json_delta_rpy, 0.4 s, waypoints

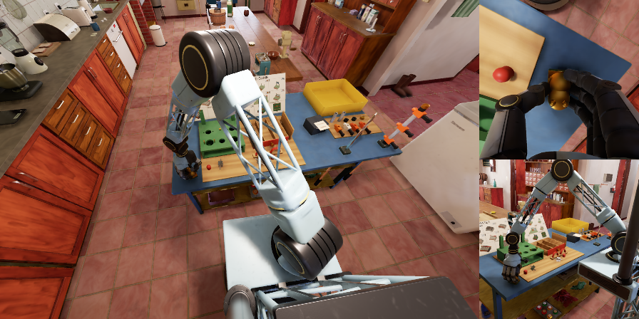R 536 410 36, 0 0 -100, -43 90 0, 32, tips 0 -27 176, 30 16 175, 0 28 178, -30 23 178. Base. Camera 11 194 860, 57 -8 -82, -14 -99 0

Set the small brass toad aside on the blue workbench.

{"arm": {"position": {"x": -0.2, "y": 0.0, "z": 4.3}, "rotation": {"roll": -0.2, "pitch": -0.3, "yaw": 0.0}, "grip": 0.23, "thumb": {"thumb_x": 0.0, "thumb_y": -1.3, "thumb_z": -0.9}, "index": {"index_x": 0.0, "index_y": 2.3, "index_z": 0.0}, "middle": {"middle_x": 0.0, "middle_y": 2.0, "middle_z": 0.1}, "ring": {"ring_x": 0.0, "ring_y": 1.1, "ring_z": 0.0}}, "base": {"forward": -0.2, "left": 0.0, "turn_left": 0.0}}
